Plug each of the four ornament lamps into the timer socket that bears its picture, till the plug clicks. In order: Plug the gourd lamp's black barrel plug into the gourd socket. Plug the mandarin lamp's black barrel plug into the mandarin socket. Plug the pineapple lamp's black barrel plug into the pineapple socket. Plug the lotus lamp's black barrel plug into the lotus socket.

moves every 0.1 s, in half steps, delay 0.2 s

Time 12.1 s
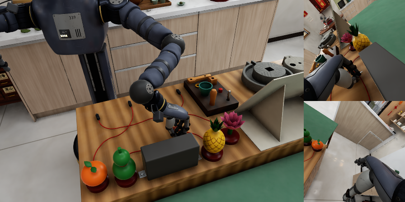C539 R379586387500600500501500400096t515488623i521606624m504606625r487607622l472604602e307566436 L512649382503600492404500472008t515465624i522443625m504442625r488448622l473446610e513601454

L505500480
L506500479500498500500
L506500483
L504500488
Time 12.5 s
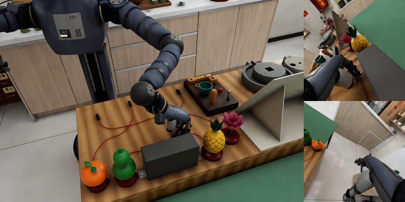C539 R379586387500600500501500400096t515488623i521606624m504606625r487607622l472604602e307566436 L513649379503600492404500471008t515465624i522443625m504442625r488448622l473446610e511601452

L503500490
L503498490
L502498492
L502500492t502479493i498512496r500501500l500501500
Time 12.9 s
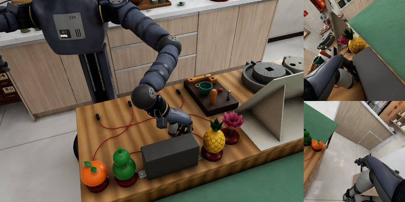C539 R379586387500600500501500400096t515488623i521606624m504606625r487607622l472604602e307566436 L514649376503600492404500471008t515465624i522443625m504442625r488448622l473446610e509600450

L502500492
hold
Lt503479492i500513495m501509497l500501500
hold
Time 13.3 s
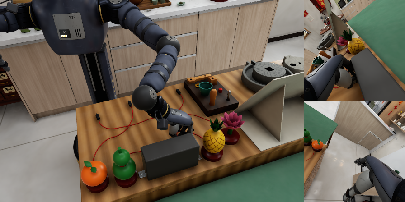C539 R379585388500600500501500400096t515488623i521606624m504606625r487607622l472604602e307566436 L514649375503600492404500471008t514465624i520443626m504442625r487448622l473447610e508600449

Lt504476491i500514495r500502499
L502500492t506464482i499521491m501513494
L502500487t507458476i498525488m501516493
L501502485t507457475i500526487l500501500
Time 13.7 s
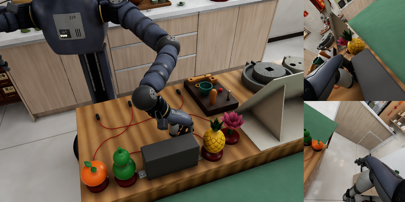C539 R379585388500600500501500400096t515488623i521606624m504606625r487607622l472604602e307566436 L514649375503600492404500471008t514465624i521443626m504442626r487448622l473448610e508600449

L502502483m500516492r501506497
L502500479
L501500476
L502502479
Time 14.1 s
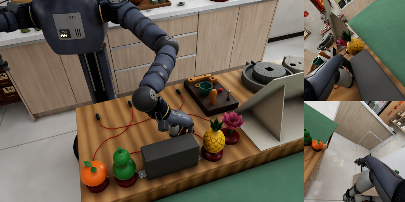C539 R379585388500600500501500400096t515488623i521606624m504606625r487607622l472604602e307566436 L514649374503600493405500470006t512463624i520443626m505442627r487448622l473449610e506600448

L501500476
hold
R502504492 L501502476496502500500
hold
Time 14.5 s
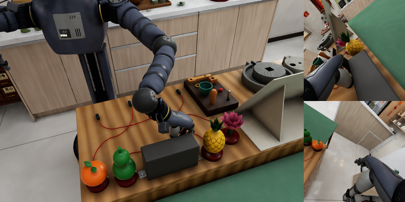C539 R379585388500600500501500400096t515488623i521606624m504606625r487607622l472604602e307566436 L514649373503600493405501470006t512464624i520443626m503442627r487449621l473449610e504600446

hold
L500502487
L498502495
L497502501
L499502506
